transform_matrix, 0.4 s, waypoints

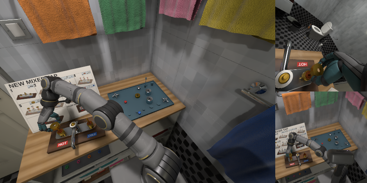R 445 372 123, 0 0 -100, -60 80 0, 33, tips 14 15 104, 20 61 105, 6 60 105. Base. Camera 14 123 624, 65 -32 -69, -45 -90 0
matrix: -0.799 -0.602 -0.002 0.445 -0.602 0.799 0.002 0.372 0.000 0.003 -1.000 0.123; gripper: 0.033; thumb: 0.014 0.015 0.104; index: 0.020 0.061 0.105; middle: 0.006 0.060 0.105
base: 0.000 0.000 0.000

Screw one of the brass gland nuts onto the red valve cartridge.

matrix: -0.799 -0.602 -0.001 0.446 -0.602 0.799 0.003 0.372 -0.001 0.003 -1.000 0.088; gripper: 0.018; thumb: 0.015 0.030 0.102; index: 0.019 0.053 0.103; middle: 0.005 0.054 0.103
